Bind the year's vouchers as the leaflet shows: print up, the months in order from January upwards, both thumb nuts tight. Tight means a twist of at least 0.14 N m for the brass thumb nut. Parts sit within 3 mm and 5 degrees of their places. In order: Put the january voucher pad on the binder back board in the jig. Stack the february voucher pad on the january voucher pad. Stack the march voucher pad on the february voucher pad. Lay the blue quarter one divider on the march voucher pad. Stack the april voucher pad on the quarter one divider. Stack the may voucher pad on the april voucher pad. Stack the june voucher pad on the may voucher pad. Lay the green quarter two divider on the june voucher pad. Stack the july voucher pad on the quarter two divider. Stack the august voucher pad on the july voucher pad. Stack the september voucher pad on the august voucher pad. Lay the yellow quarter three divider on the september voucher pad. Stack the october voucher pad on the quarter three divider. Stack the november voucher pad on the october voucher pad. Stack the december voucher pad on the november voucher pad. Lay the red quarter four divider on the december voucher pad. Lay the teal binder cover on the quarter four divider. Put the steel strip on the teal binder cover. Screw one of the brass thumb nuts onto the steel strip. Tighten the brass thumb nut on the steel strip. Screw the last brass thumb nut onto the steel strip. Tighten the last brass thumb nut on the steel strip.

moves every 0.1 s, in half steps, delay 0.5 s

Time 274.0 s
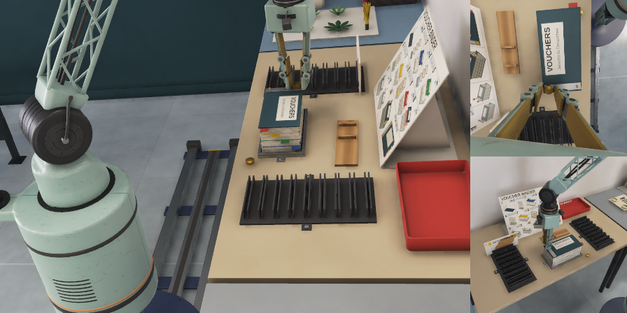C534 R517706641500600500404500528034e446537599

R500500500500416500500
R500500500500416500500
R500500500500416500500
R500500500499416501500
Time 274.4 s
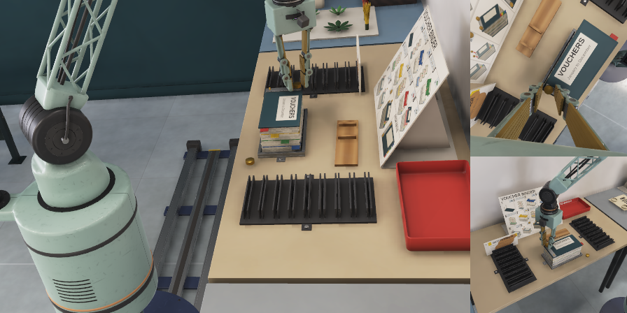C534 R517706641500600500406500467034e446536599

R500500500499414501500
R500500500500414500500
R500500500500414500500
R500500500500416500500
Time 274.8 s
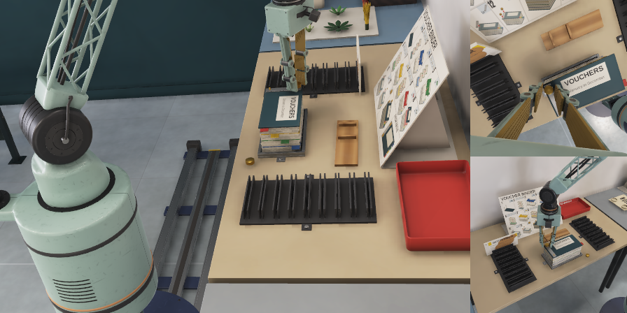C534 R517706641500600500441500419034e446536599

R500500500500416500500
R500500500500416500500
R500500500500416500500
R500502500500416500500
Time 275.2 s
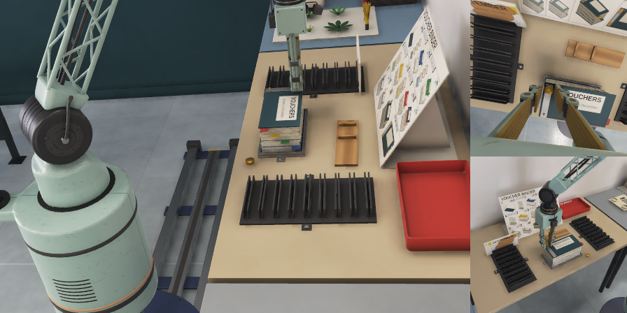C534 R517706641500600500499500400034e446537599

R500500500500414500500
R500500500500414500500
R500500500500416500500
R500500500500416500500
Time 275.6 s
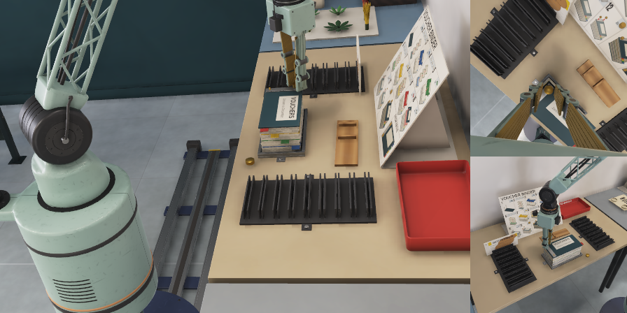C534 R516706641500600500556500417034e446537599

R500500500500416500500
R500500500500416500500
R500500500500416500500
R500500500500416500500
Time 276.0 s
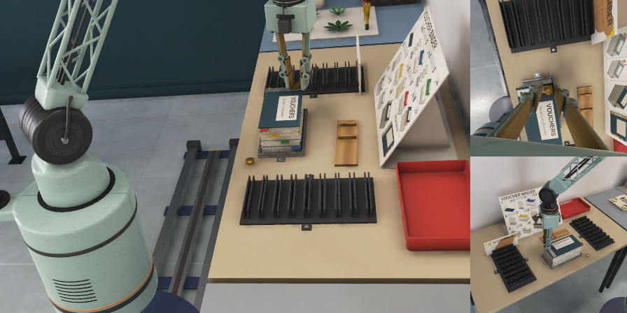C534 R517706641500600500594500465034e446537599

R500500500500416500500
R500500500500414500500
R500500500500414500500
R500500500500416500500
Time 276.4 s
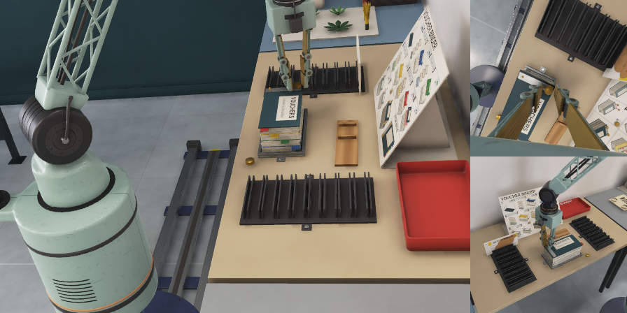C534 R516706641500600500597500525034e446537599

R500500500500416500500
R500500500500416500500
R500500500500416500500
R500500500500438500500
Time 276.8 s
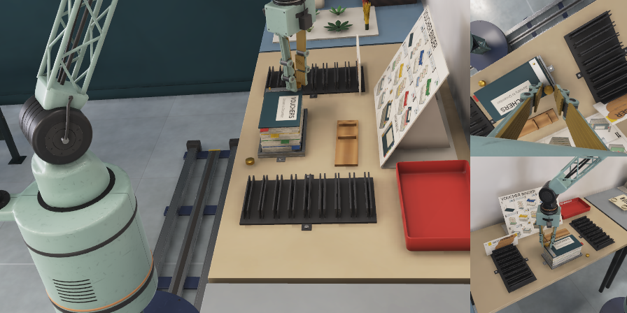C534 R517706641500600500565500576034e446537599

R500500500500470500500
hold
hold
R500500500500504500466
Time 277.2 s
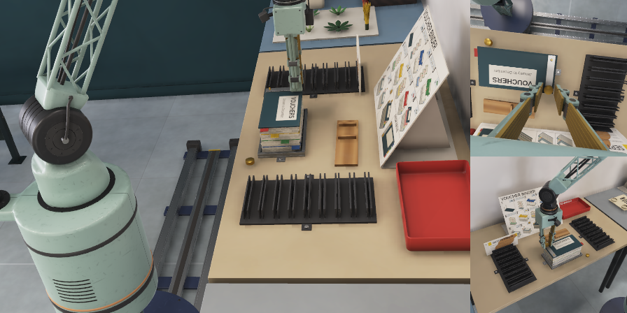C534 R517706641500600500509500600034e446537600

R500500500500512500500
R500500500500540500500
R500500500500568500500
R500500500500582500500
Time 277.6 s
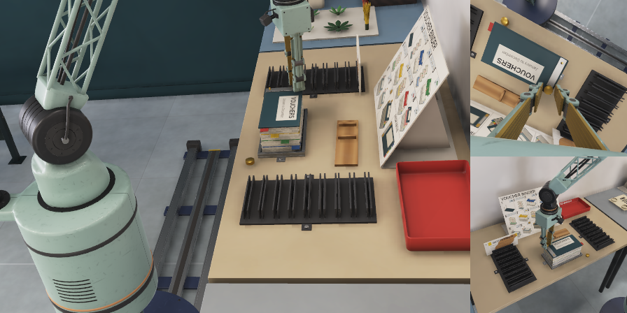C534 R517706641500600500481500598034e446537600

R500500500500584500500
R500500500500584500500
R500500500500586500500
R500500500500586500500
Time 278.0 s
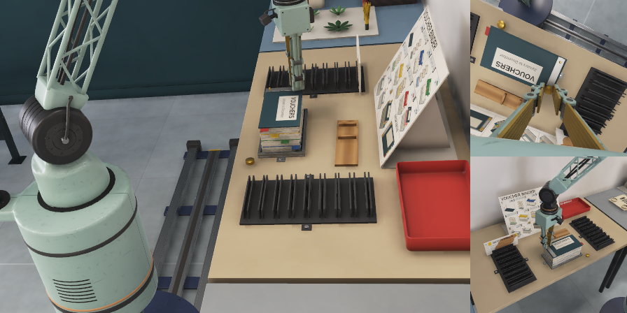C534 R517706641500600500493500600023e446537599

R500500500500586500500
R500500500500584500500
R500500500500584500500
R500500500500584500500
